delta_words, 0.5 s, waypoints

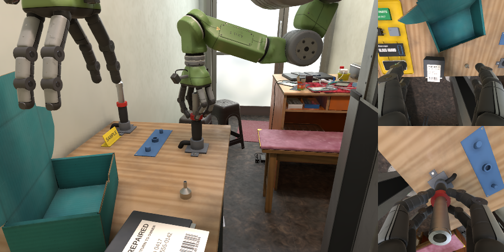R 14 253 763, 0 100 0, -73 0 69, 19, tips 19 -18 145, 18 17 145, -18 16 145, -18 -18 145. L -159 71 362, 0 100 0, 23 0 97, 126, tips 18 74 147, 18 -74 147, -18 -74 147, -18 74 147. Base. Camera 374, -1 36 93, 100 3 0

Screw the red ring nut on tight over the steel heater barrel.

R down 2 ccw 37 open 21t500491501i500510501m500514501r500491501 L left 1 B500500500
